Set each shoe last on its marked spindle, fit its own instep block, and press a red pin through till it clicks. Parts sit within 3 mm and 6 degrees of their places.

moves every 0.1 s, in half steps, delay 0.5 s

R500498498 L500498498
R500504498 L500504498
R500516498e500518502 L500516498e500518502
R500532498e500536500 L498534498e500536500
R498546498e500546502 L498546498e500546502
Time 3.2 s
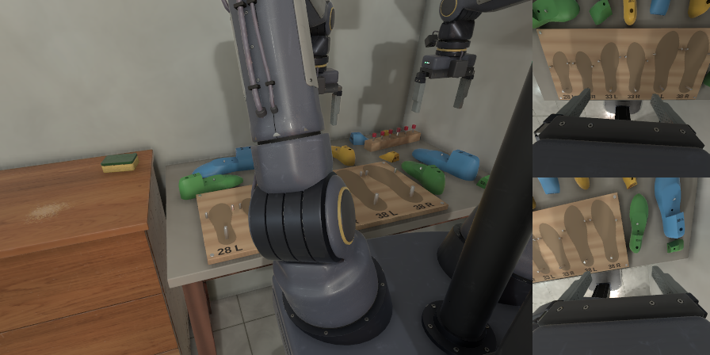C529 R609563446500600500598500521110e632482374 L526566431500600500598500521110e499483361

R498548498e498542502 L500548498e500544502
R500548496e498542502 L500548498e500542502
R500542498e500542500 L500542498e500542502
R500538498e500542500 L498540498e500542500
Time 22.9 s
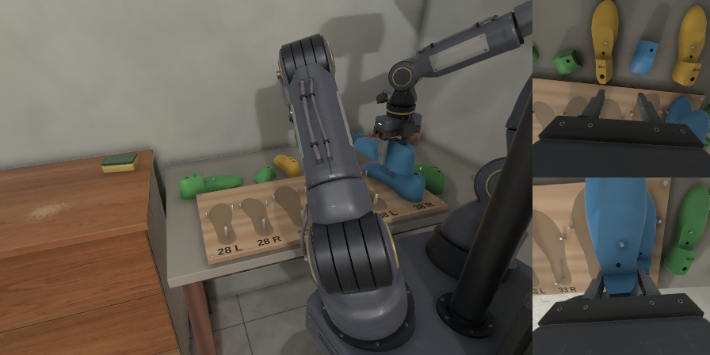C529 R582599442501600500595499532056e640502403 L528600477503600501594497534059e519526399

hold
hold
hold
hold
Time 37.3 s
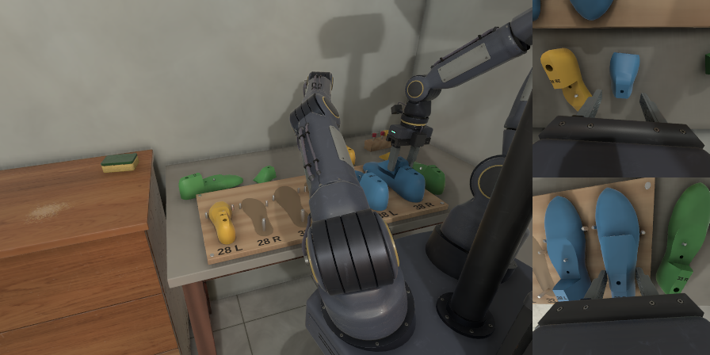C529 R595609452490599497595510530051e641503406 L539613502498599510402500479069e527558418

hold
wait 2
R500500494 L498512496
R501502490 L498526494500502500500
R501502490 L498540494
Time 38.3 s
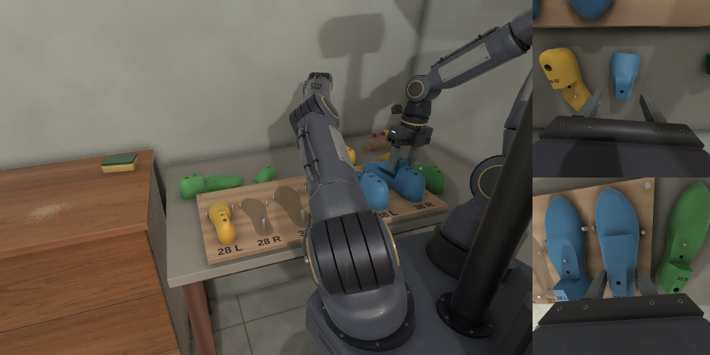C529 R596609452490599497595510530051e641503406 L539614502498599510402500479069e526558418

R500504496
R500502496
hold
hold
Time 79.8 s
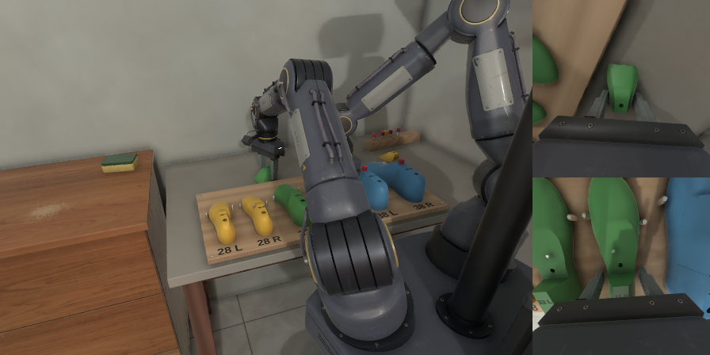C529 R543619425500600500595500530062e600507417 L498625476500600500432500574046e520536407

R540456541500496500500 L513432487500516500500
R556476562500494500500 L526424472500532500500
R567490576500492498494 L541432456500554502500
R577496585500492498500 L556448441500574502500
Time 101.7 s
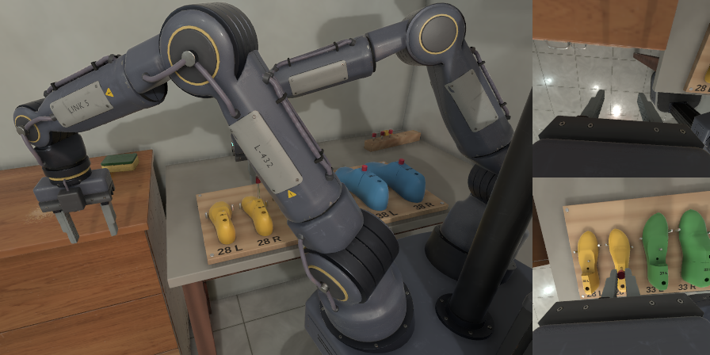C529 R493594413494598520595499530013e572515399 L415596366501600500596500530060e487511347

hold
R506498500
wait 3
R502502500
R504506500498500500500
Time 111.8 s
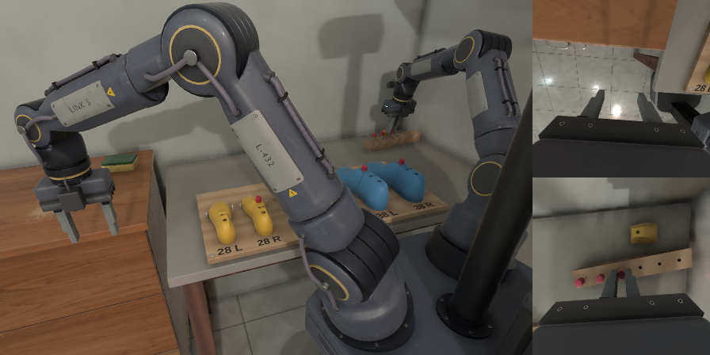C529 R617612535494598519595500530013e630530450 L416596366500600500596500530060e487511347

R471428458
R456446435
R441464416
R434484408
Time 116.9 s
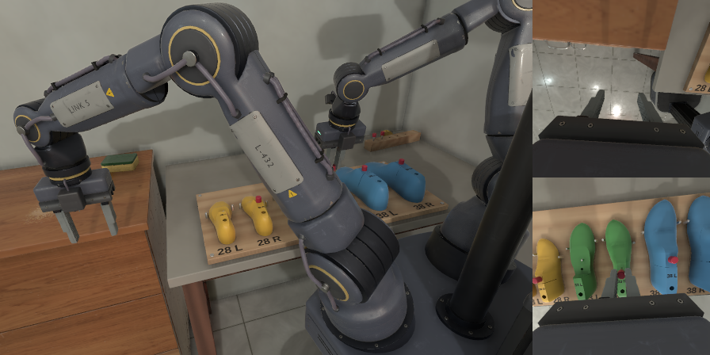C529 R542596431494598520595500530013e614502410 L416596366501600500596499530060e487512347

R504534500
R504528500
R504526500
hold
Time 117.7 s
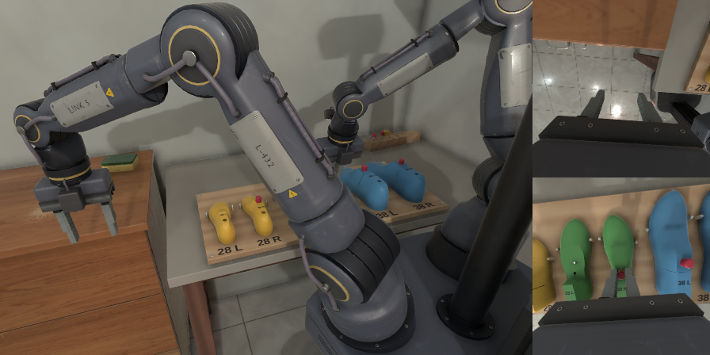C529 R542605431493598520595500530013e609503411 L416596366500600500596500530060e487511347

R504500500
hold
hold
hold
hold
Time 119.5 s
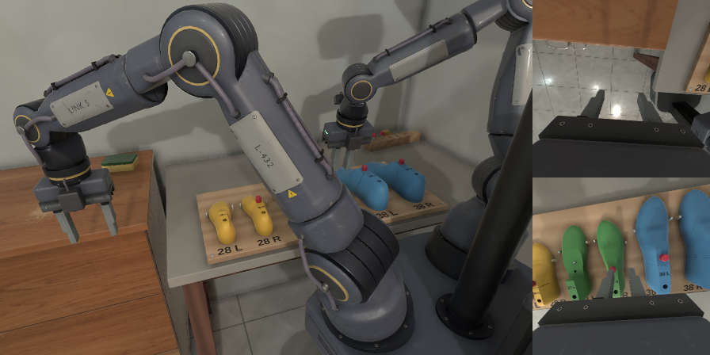C529 R549596433494598519598501522025e620502408 L416596366501600500596499530060e487512347

R627498520492544502500
R627500520494544502500
R625500520494544502500
R625498520494544502500
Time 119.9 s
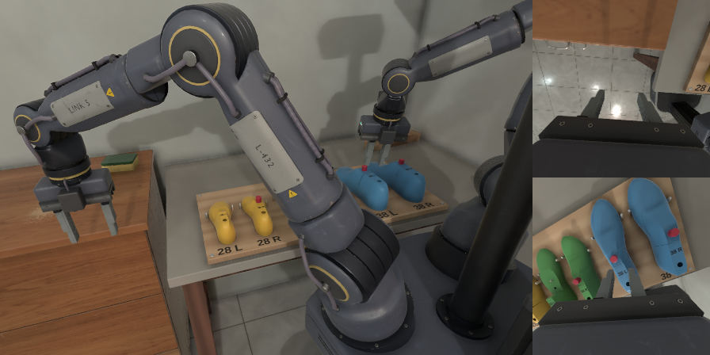C529 R573596437495599515599506492025e641502401 L416596366501600500596499530060e487512347

R625498522494542500500
R625500522494542500500
R625506522494544500500
R625516520494544498500
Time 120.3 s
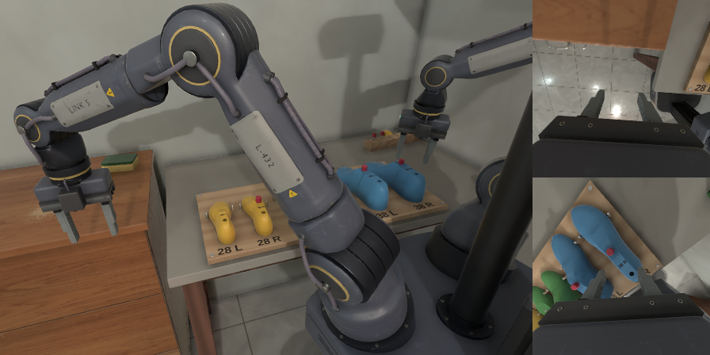C529 R600596441496599510591507460062e657506388 L416596366501600500596499530060e487512347

R625536522494542498500
R617554521494540498500
R595564518496532496500
R571564512498524496500
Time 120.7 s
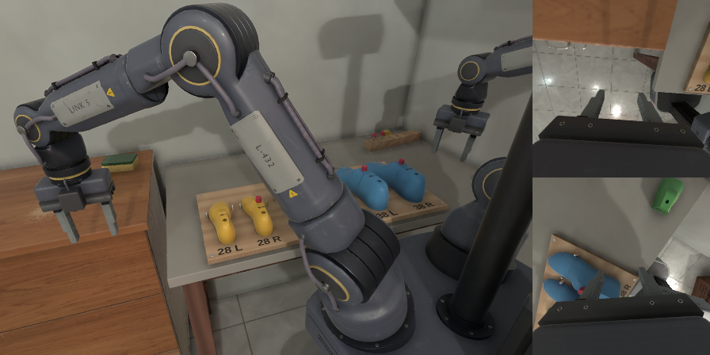C529 R627596446497600506574506433062e661509377 L416596366501600500596499530060e487512347

R544550507498514498500
R522530503500506498500
R510512503
R504504500
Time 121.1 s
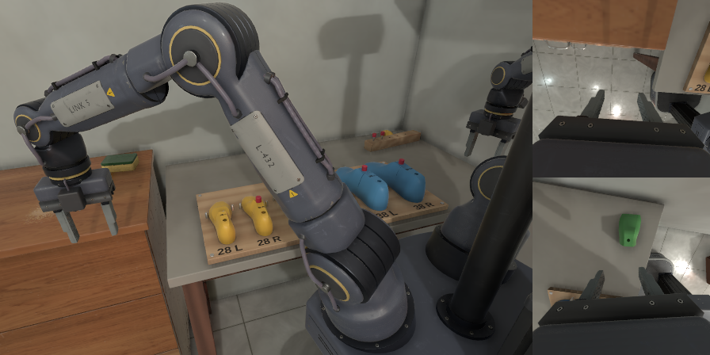C529 R653603450498600502548502412062e655505382 L416596366500600500596500530060e487512347

hold
hold
hold
hold
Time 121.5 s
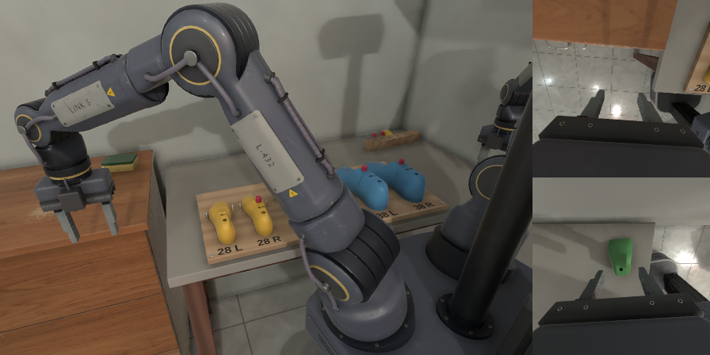C529 R663614452500600500538500407062e647503396 L416596366500600500596500530060e487512347

hold
R500500498
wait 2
R500498498
hold
R500506498
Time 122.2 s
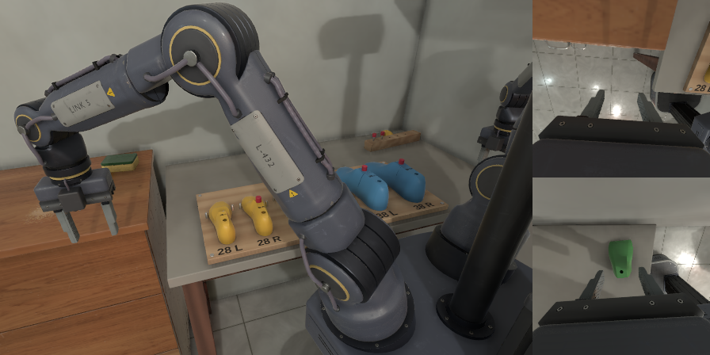C529 R663615452500600501537500407062e647503396 L416596366500600500596500530060e487512347

R500518498
R498528498
R498538498
R500538498e473504552
R502528498
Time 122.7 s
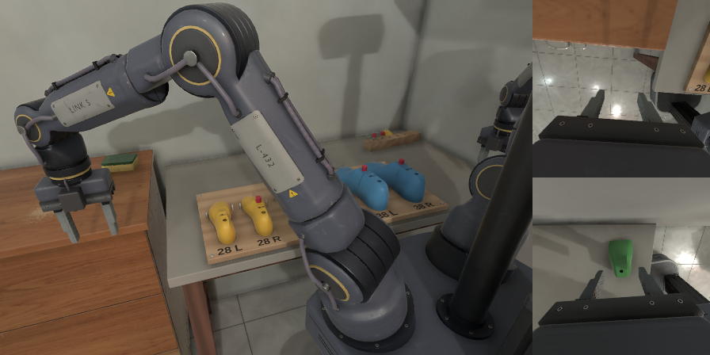C529 R663615452500600501537500407062e647503396 L416596366500600500596500530060e487512347

R502514498500500500500
R502504498
hold
hold
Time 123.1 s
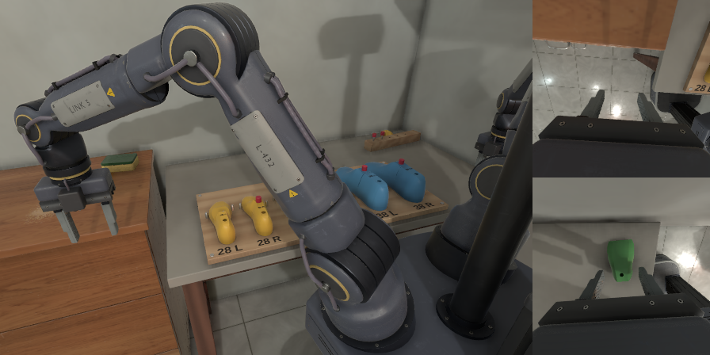C529 R663621452500600500537500407062e644503403 L416596366500600500596500530060e487512347

R500500498500500500460
R500500498500500500460
R502500498500500500460
hold
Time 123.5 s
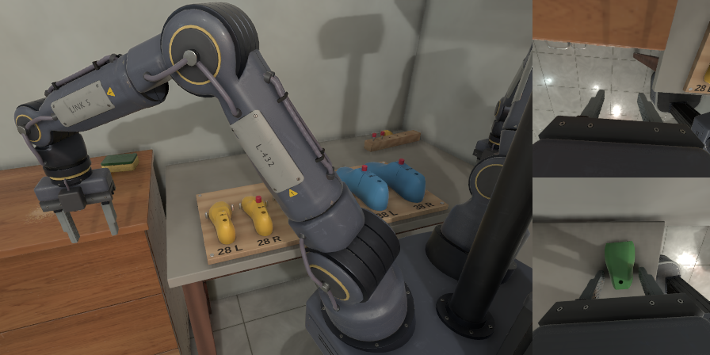C529 R663625452500600500537500407062e641504409 L416596366500600500596500530060e487511347

hold
R500498500500500500460
R500498498500500500490
R500498498500500500490
R502498498500500500490
R502490500
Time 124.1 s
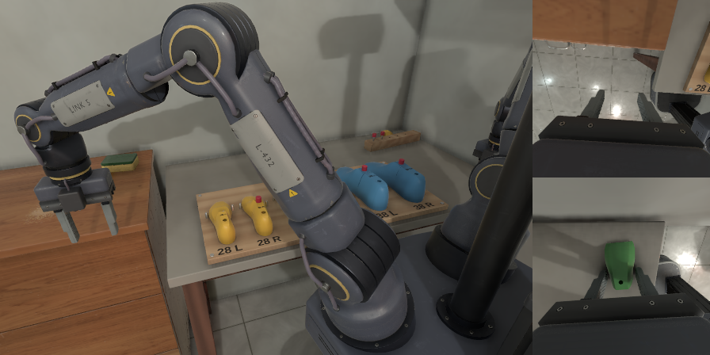C529 R663625452500600500537500407046e641504409 L416596366500600500596500530060e487511347

R498478500
R490458497500498500500
R478440495500494502500
R455424489500486502500
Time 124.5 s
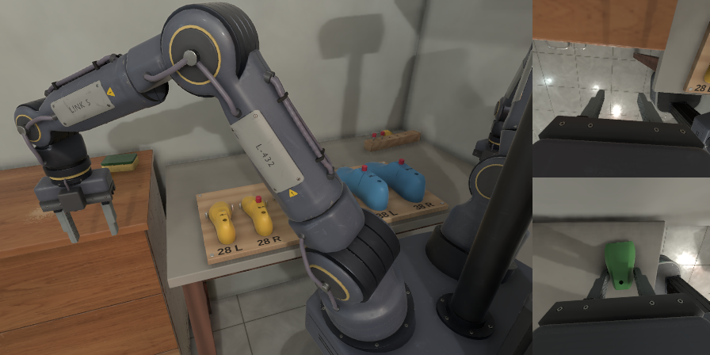C529 R663625451500600500537500407045e641504409 L416596366500600500596500530060e487511347

R431416486500478500500
R407418482500472498500
R391430477500468500500
R381446477498466502500
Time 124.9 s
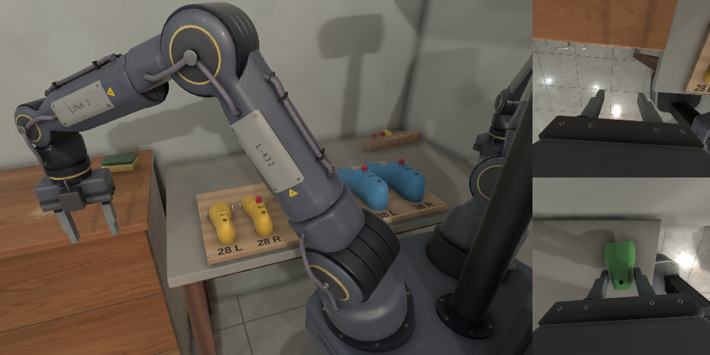C529 R661618451500600500539500408045e644503402 L416596366500600500596500530060e487511347

R379464474498466502500
R379484476498466502500
R379496476498464502500
R379502474498464502500
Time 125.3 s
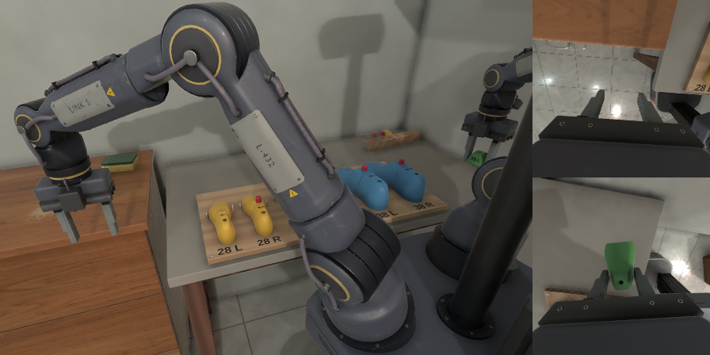C529 R645601448501600501554500416045e658507381 L416596366500600500596500530060e487511347

R379502474500464502500
R377502474500464502500
R379502474498466502500
R379502474498464502500
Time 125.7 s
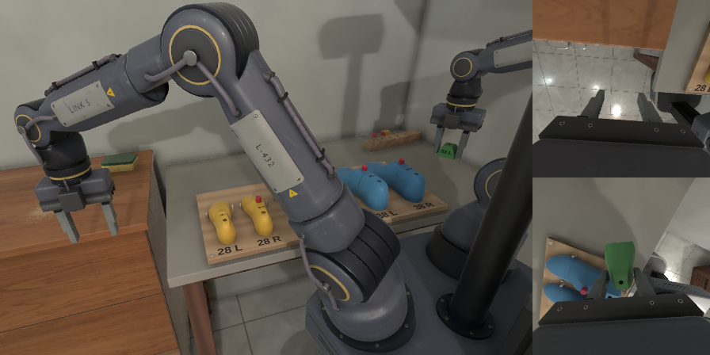C529 R619594444501600500573500432045e661508382 L416596366500600500596500530060e487511347

R379502476498464502500
R377502474498464504500
R381502475498466502500
R381502475500466502500
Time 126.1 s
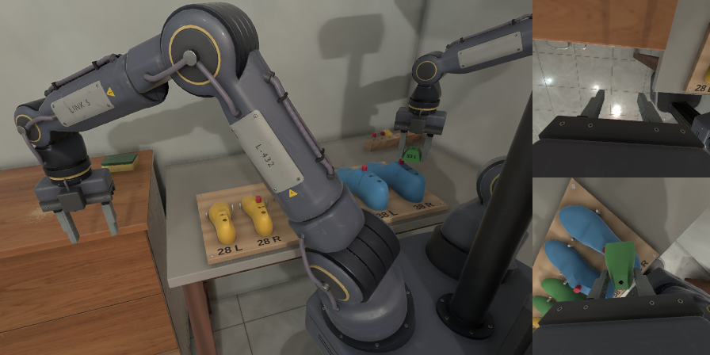C529 R593594439501600501589499454045e651504393 L416596366500600500596500530060e487511347

R381502477500464502500
R381502477498464502500e398512522
R381502477498466502500
R383506477500466502500
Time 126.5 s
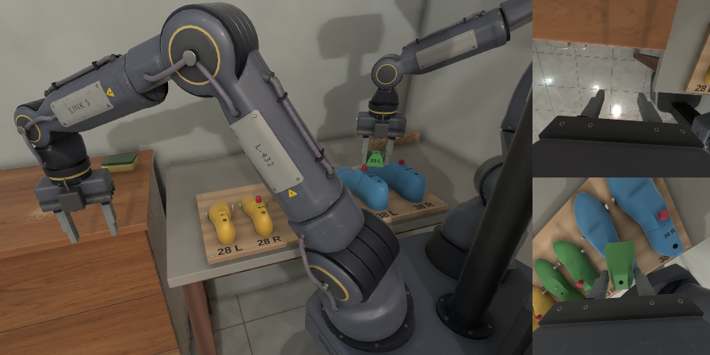C529 R567594434501600500598500478045e634501404 L416596366500600500596500530060e487511347

R391514477500468502500
R413530483500474502500
R435546486500480502500
R462558492500488502500
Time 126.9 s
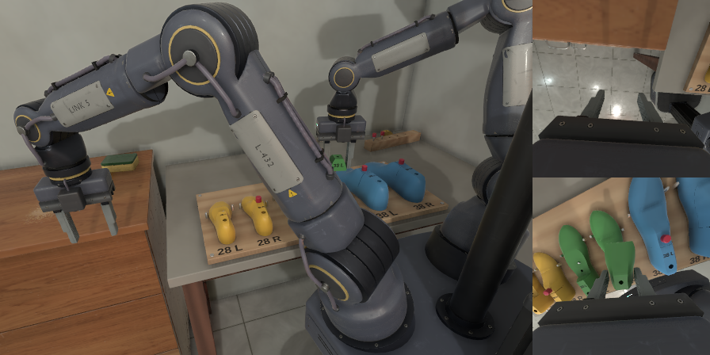C529 R541594429501600500600499504045e613503411 L416596366500600500596500530060e487511347

R484560497500494500500
R498546500
R502528498
R502510498
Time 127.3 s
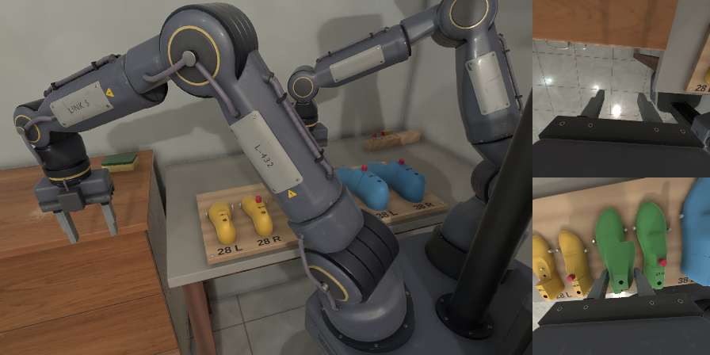C529 R519599424500600500597500526045e593509413 L415596366500600500596500530060e487511347

R502502500
hold
hold
hold
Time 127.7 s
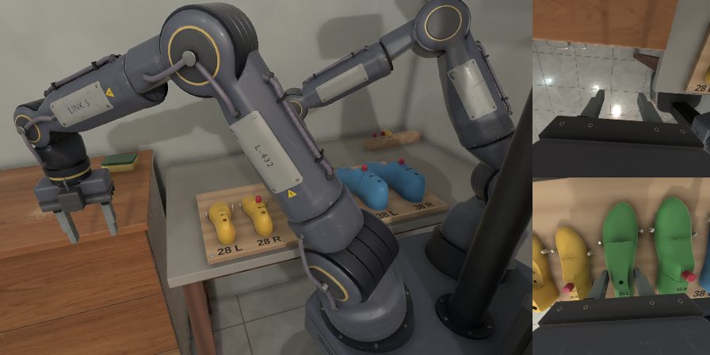C529 R515610424500600500595500530045e584513415 L416596366501600500596499530060e487511347

hold
R504498498
hold
R504498500
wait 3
R502498494
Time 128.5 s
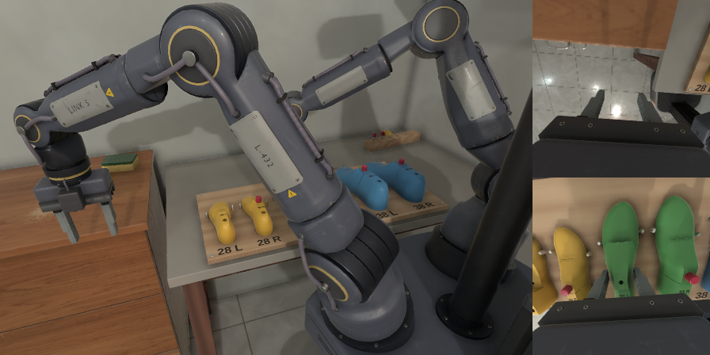C529 R515611424500600500595500530045e583514415 L416596366501600500596499530060e487511347

R505500490500500502500
R504502492
R504504494
R504508496
R502508498
R502508498
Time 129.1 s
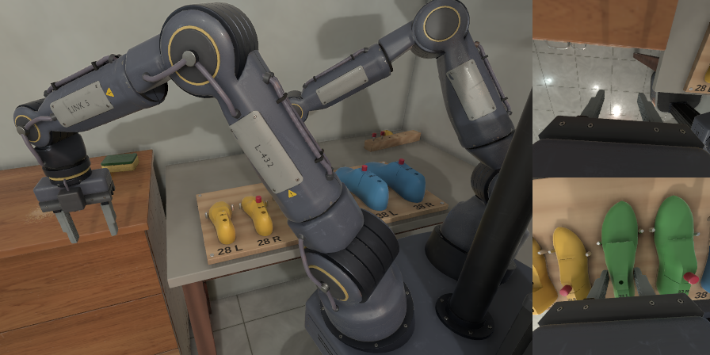C529 R516611424500600500595500530045e583514415 L416596366501600500596499530060e487511347

R502506498
hold
hold
hold
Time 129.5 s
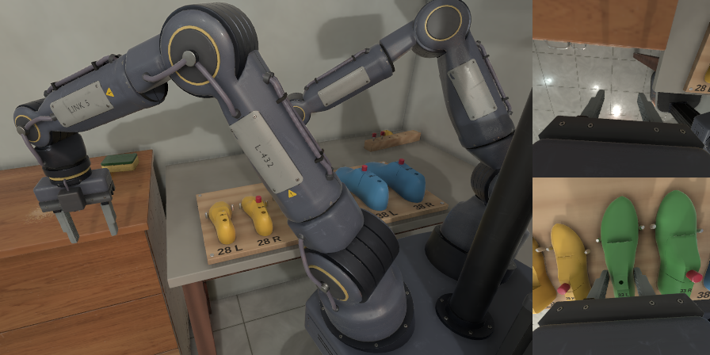C529 R516612422499600500595501530045e584513415 L416596366501600500596499530060e487511347

R502498500500500500514
hold
hold
hold
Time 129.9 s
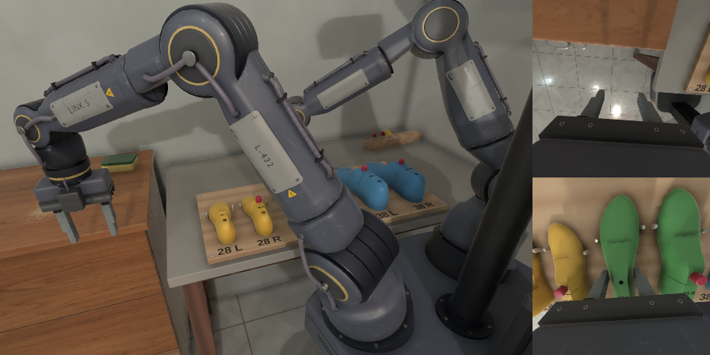C529 R516614422500600500595500530045e583514415 L416596366501600500596499530060e487511347

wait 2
R502494498
R502486498
R502470498
R502454500
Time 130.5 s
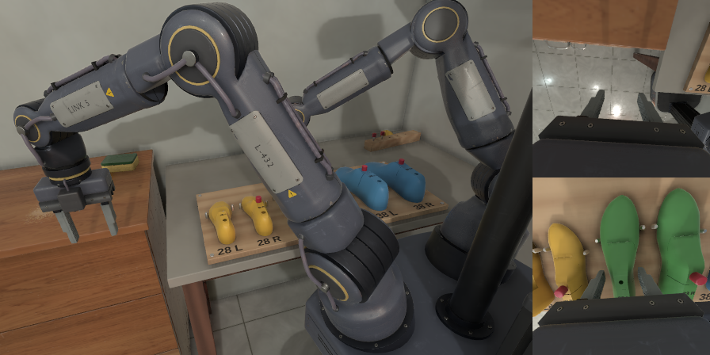C529 R516614422500600500595500530059e583514415 L416596366501600500596499530060e487511347

R504450500
R508456504500502500500
R517472517500506500500
R530486536502512500500
R547496555504520498500
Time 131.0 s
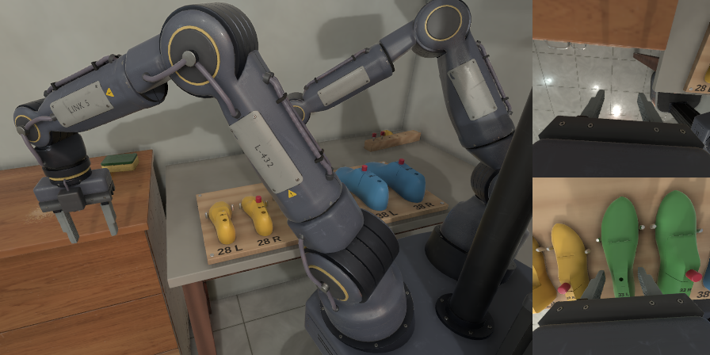C529 R516611422500600500595500530059e584513415 L415596366501600500596499530060e487511347

R564498574504526500500
R573498587504530500500
R576500593504532500500
R576500593504532500500
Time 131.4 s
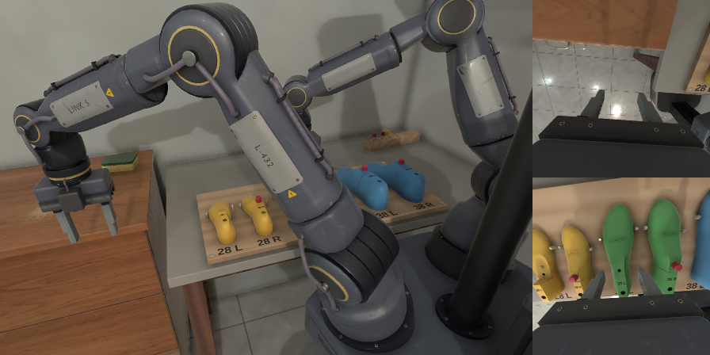C529 R517602424499600500596501528059e589510414 L416596366501600500596499530060e487511347

R577498591506530500500
R578498593506532500500
R575500591506532500500
R578500595506532500488
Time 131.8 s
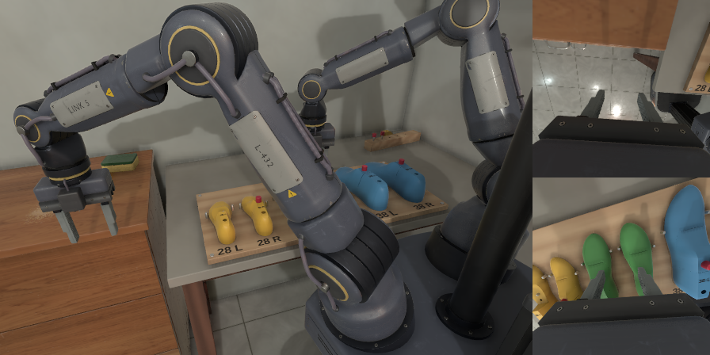C529 R530601439500600503599500510059e597508416 L416596366501600500596499530060e487511347

R577498591506530502500
R578498595506532502500
R576498593506532502500
R575500591506532502500
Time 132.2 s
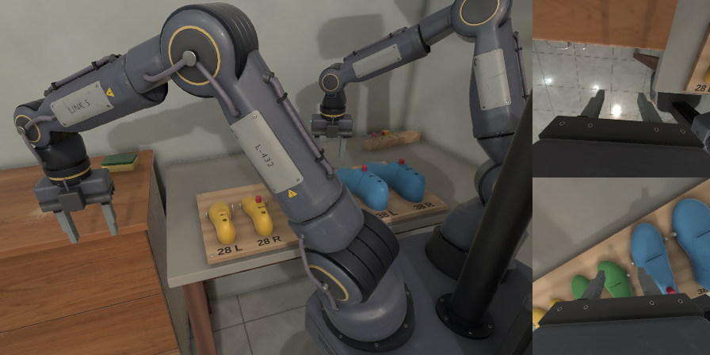C529 R546601460501600506599500486059e605507420 L416596366501600500596499530060e487511347

R576500593506532502500
R576500593506532502500
R577498591506530504500
R576498593506530504500
